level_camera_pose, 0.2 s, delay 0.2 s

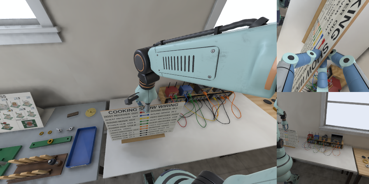R 31 380 271, -1 100 2, -16 -2 99, 0, tips 0 -12 146, 5 2 147, -5 2 147. Base. Head -8 45. Camera 725, 0 71 71, 100 0 0
R508595318499600502484498599000t500500500i500500500m500500500 B500500500 E500500

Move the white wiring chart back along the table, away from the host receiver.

R521596304499600501484499599023t500519489i472485477m528485477
